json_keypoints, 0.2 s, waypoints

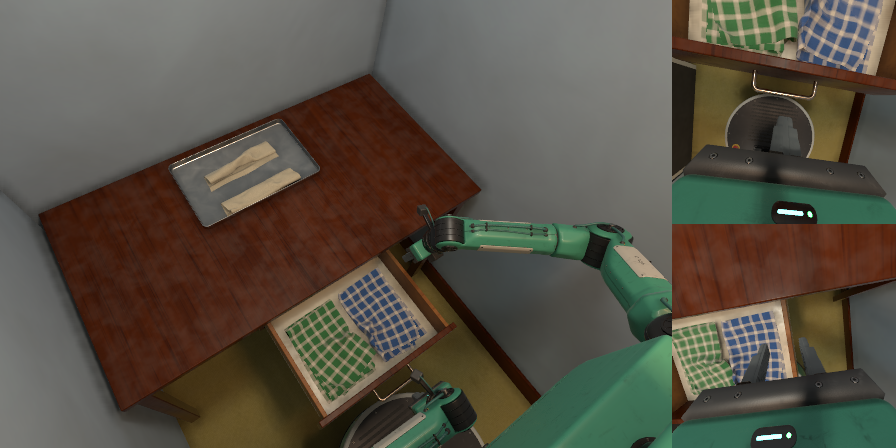R 560 -232 893, 25 5 -97, 1 -100 -5, 44. L 241 -11 809, 27 -1 -96, 0 -100 1, 0. Base. Camera 308 338 1996, 36 -34 -87, -56 -82 9
{"right": {"points": [530.3, -238.1, 1009.1, 559.3, -200.0, 894.5, 560.2, -264.0, 891.4]}, "left": {"points": [208.7, -9.6, 924.8, 241.3, -21.3, 809.5, 241.4, -1.3, 809.2]}, "base": [0.0, 0.0, 0.000]}

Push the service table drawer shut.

{"right": {"points": [523.2, -285.6, 1015.1, 551.9, -241.4, 901.9, 553.1, -310.2, 896.4]}, "left": {"points": [204.0, -9.7, 906.7, 236.5, -21.5, 791.4, 236.6, -1.5, 791.1]}, "base": [-0.4, -0.3, 0.000]}
